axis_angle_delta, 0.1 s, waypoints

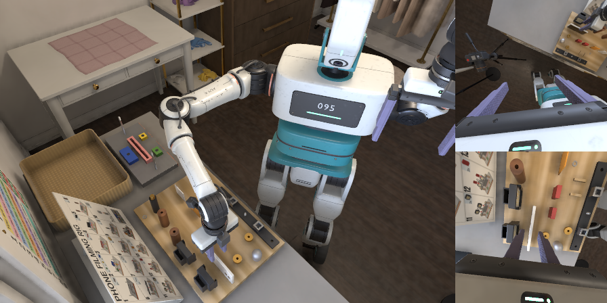R 530 -211 121, 0 0 -100, -86 52 0, 36. L 325 183 536, 0 0 -100, 0 -100 0, 128. Base. Camera 915 -40 1052, -63 -22 -75, -32 95 -1

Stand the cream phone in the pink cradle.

right position: 0.0 0.0 -1.0; rotation: 0.75 -0.37 -0.55 0.4
left position: 0.0 0.0 0.0
base: 0.0 0.0 0.0
